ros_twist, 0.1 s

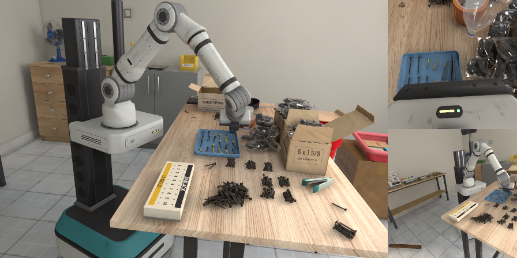R 550 136 37, -29 62 -73, 89 46 3, 2. Base. Camera 969 -876 412, -48 81 -33, 85 52 4

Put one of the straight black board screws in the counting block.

twist: {linear: {x: 0.004, y: -0.080, z: 0.116}, angular: {x: -0.21, y: -0.48, z: 0.39}}
gripper: {position: 0.000}
cmd_vel: {linear: {x: 0.000, y: 0.000}, angular: {z: 0.00}}
